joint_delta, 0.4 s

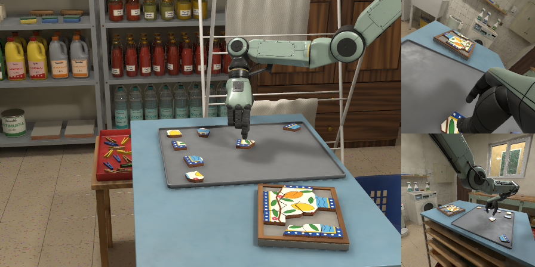R joints -5 33 55 36 -98 -95, 600 166 67, -9 -2 -100, -25 97 1, 22, tips 19 27 149, 20 85 150, 8 53 89, -13 48 79. Torso joints 798. Base. Camera 53 1732 758, 38 -84 -39, -91 -41 1

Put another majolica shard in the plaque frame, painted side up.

R514514464492514471501t500500500i501500500m500500500r500500499
